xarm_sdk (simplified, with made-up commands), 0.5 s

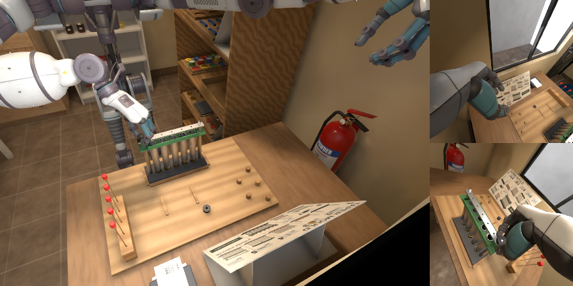R 512 12 247, -1 0 -100, 82 57 0, 19, tips 21 37 152, 33 76 154, 9 78 154. L 809 541 596, -26 -47 -85, -96 21 18, 42, tips 22 -27 153, 30 -89 155, 6 -89 154. Base. Camera 1145 -17 807, -63 32 -71, 41 91 4
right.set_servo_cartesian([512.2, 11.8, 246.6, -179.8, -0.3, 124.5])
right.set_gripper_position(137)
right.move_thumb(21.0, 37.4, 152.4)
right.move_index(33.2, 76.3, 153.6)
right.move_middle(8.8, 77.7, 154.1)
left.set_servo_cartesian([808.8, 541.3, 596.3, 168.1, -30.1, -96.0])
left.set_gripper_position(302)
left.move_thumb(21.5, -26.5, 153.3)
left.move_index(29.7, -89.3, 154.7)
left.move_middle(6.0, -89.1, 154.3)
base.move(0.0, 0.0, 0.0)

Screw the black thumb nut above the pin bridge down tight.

right.set_servo_cartesian([511.5, 12.8, 247.9, -180.8, 0.0, 90.4])
right.set_gripper_position(34)
right.move_thumb(22.0, 43.4, 151.4)
right.move_index(33.2, 73.4, 153.7)
right.move_middle(8.8, 73.7, 153.2)
left.set_servo_cartesian([808.7, 541.5, 596.4, 168.2, -30.1, -96.0])
left.move_thumb(21.7, -26.3, 153.3)
left.move_index(29.7, -88.8, 154.9)
left.move_middle(6.0, -89.8, 155.0)
base.move(-0.1, 0.0, 0.0)
